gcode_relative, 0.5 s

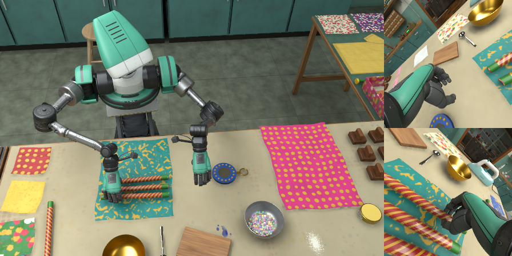R 624 -107 900, 0 0 -100, 100 -8 0, 19, tips 15 29 124, 21 62 126, 5 62 125, -13 61 122, -28 58 109. L 642 238 970, -1 0 -100, -99 10 1, 33, tips 15 -23 124, 21 -70 126, 4 -71 125, -13 -71 122, -27 -74 109. Base. Camera 1478 26 2270, -65 14 -75, 20 98 1

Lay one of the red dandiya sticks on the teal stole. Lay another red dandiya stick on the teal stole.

T1 G91 G1 X-8.3 Y2.5 Z-13.9 A0.0 B0.0 C0.0 S3.4
